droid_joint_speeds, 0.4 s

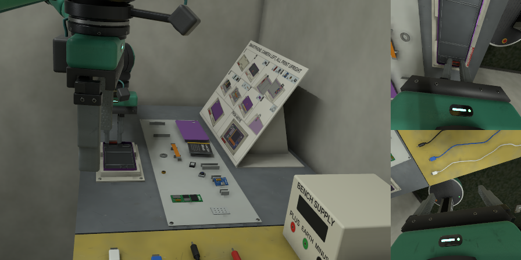R joints 54 56 -64 128 -108 98 -114, 437 -245 263, 0 0 -100, 0 -100 0, 110. L joints 35 60 -76 113 51 -69 -26, 405 311 36, 0 0 -100, -99 -13 0, 20. Torso joints 802. Base. Camera 496 -703 451, 11 93 -35, 99 -8 10

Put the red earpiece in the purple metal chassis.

[0.00, 0.00, 0.00, 0.00, 0.00, 0.00, 0.00, 0.00, -0.01, -0.02, -0.01, -0.03, -0.02, 0.01, 0.00, 0.84, 0.000, 0.000, 0.000, 0.000]
